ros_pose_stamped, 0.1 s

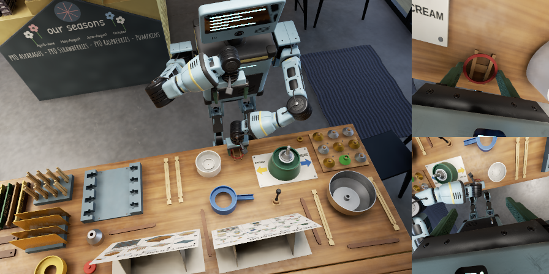R 357 -78 494, 0 0 -100, 0 -100 0, 110. L 328 -46 10, 0 0 -100, 1 -100 0, 74. Base. Camera 1189 -226 1469, -56 2 -83, 15 98 -8
right_pose: {position: {x: 0.3569, y: -0.0778, z: 0.4943}, orientation: {x: -1.000, y: 0.000, z: 0.000, w: 0.001}}
right_gripper: {position: 0.1100}
left_pose: {position: {x: 0.3280, y: -0.0463, z: 0.0097}, orientation: {x: 1.000, y: 0.007, z: -0.002, w: 0.002}}
left_gripper: {position: 0.0744}
base: {forward: 0.0000, left: 0.0000, turn_left: 0.000}

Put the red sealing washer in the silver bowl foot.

left_pose: {position: {x: 0.3285, y: -0.0454, z: 0.0177}, orientation: {x: 1.000, y: 0.007, z: -0.002, w: 0.002}}
left_gripper: {position: 0.0716}
base: {forward: -0.0002, left: -0.0002, turn_left: 0.000}
